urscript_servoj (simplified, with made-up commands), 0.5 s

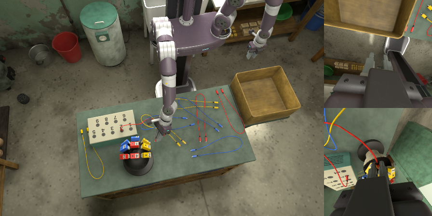R joints 6 52 10 83 -65 20 -53, 610 -318 221, 38 -36 -85, 91 32 27, 11. L joints 51 10 26 133 1 11 -52, 210 371 254, 0 0 -100, -1 -100 0, 26. Torso joints 847. Base. Camera 971 -378 1446, -40 9 -91, 21 98 1
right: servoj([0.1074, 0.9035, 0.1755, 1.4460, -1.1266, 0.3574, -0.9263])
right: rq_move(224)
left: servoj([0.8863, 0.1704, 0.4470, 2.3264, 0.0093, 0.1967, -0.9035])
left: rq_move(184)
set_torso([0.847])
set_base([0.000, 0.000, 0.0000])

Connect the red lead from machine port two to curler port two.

right: servoj([0.2225, 0.7702, 0.0424, 1.4660, -0.6344, 0.5047, -0.9088])
right: rq_move(254)
left: servoj([0.8859, 0.1703, 0.4469, 2.3263, 0.0107, 0.1964, -0.9045])
set_base([0.000, 0.000, 0.0001])
